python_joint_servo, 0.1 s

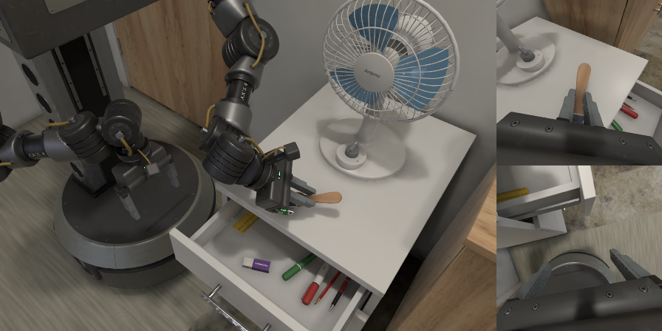R joints -7 8 -33 123 -15 -103 48, 326 -114 572, 21 0 -98, 0 -100 0, 110. L joints 51 -6 -91 59 48 -102 51, 625 56 648, 56 54 -63, 51 -82 -26, 17. Torso joints 578. Camera 824 -400 1272, -42 53 -74, 78 63 1
right.servo_j([-0.118, 0.145, -0.575, 2.147, -0.261, -1.802, 0.845])
right.gripper.move(0.110)
left.servo_j([0.895, -0.106, -1.590, 1.032, 0.833, -1.780, 0.882])
left.gripper.move(0.017)
torso.move(0.578)

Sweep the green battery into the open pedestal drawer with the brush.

left.servo_j([0.881, -0.175, -1.531, 0.921, 0.789, -1.714, 0.883])
left.gripper.move(0.000)
